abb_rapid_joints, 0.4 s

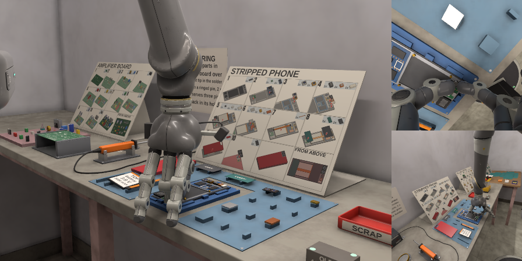R joints -32 45 -21 128 53 20 82, 448 84 17, 0 0 -100, -60 -80 0, 2, tips 0 -15 158, 30 116 164, 0 11 161, -30 116 164. Torso joints 831. Base. Camera 204 -671 308, 35 92 -19, 94 -35 0
MoveAbsJ [-32.3,45.0,-21.3,127.5,52.6,20.4,82.2], vmax, fine, tool0;
g_MoveTo 2.5;
Set_thumb [0.0,-15.3,158.1];
Set_index [30.3,115.7,163.9];
Set_middle [0.0,10.5,160.7];
Set_ring [-30.3,116.2,163.9];
Set_torso [831.1];
Set_base [0.0,0.0,0.0];

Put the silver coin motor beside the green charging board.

MoveAbsJ [-32.2,45.0,-21.2,127.6,52.7,20.3,82.2], vmax, fine, tool0;
g_MoveTo 12.0;
Set_thumb [0.0,-19.3,158.2];
Set_index [30.3,118.7,161.9];
Set_middle [0.0,17.1,160.8];
Set_ring [-30.3,119.2,161.9];
